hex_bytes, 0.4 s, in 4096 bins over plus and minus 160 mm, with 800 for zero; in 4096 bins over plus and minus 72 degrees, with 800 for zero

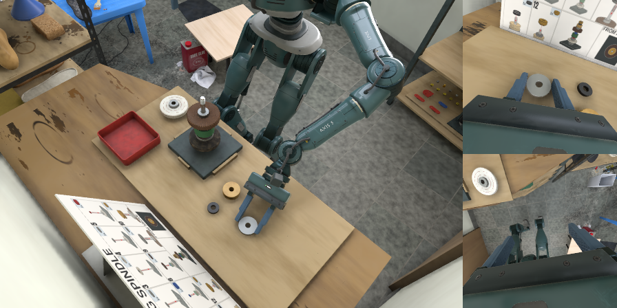R -197 596 977, 0 100 0, -75 0 66, 110. L 67 828 349, -49 50 -71, -82 0 57, 49. Base. Camera 857, 2 83 56, 100 -3 0

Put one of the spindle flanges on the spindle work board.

8008008008008008000008008008008008008006B7800800800
